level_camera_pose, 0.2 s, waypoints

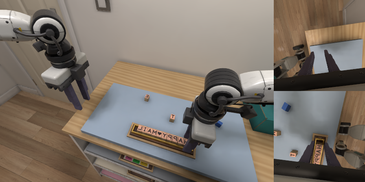R 172 447 199, 0 100 0, -32 0 -95, 38. L -197 371 317, 0 100 0, 32 0 95, 38. Base. Camera 512, 0 71 71, 100 0 0
R543612300500600500468500405038 L451593329500600500532500595038 B500500500

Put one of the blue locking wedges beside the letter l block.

R543608300500600500468500405038
